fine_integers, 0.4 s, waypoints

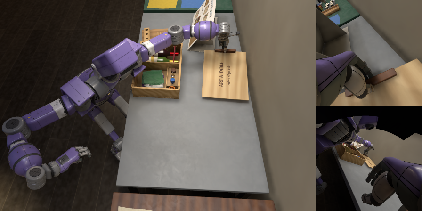R 304 -374 181, 4 47 -88, 8 88 47, 30, tips 15 24 124, 21 69 126, 4 69 125, -13 69 122. L 390 756 67, 29 -10 -95, 56 -79 25, 13, tips 12 -33 123, 22 -60 124, 5 -63 124, -10 -43 56. Base. Camera 879 -430 1202, -40 40 -83, 75 66 -4
30419,-37358,18094,1330,30255,7541,2999,1468,2426,12401,2107,6946,12556,359,6905,12532,-1253,6943,12204,39005,75564,6723,27852,9219,3708,1312,1186,-3319,12307,2199,-5984,12379,526,-6279,12399,-1006,-4321,5570,0,0,0

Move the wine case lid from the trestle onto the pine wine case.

30405,-37390,18098,1342,30245,7528,3033,1479,2402,12404,2104,6972,12554,362,6911,12529,-1250,6896,12200,39011,75358,7018,27578,9157,3746,0,1871,-7810,9520,2013,-4202,11581,501,-4039,11252,-1005,-4330,5573,0,-17,1
